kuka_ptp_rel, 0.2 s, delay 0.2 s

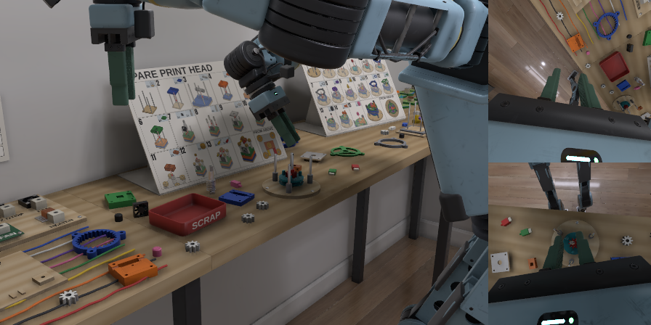R joints 96 10 -88 81 -70 99 73, 372 3 120, -57 -1 -82, -2 100 0, 23. L joints 122 74 -85 90 -86 107 -139, 451 502 300, 1 -1 -100, 40 -92 1, 32. Torso joints 465. Base. Camera -1 1096 429, 39 -87 -30, -91 -41 0

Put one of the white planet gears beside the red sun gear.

R: PTP_REL {A1 2.56, A2 2.38, A3 -1.17, A4 3.73, A5 -0.57, A6 2.28, A7 -7.86}
L: PTP_REL {A1 -2.40, A2 0.26, A3 -0.34, A4 6.50, A5 0.66, A6 -3.10, A7 7.82}
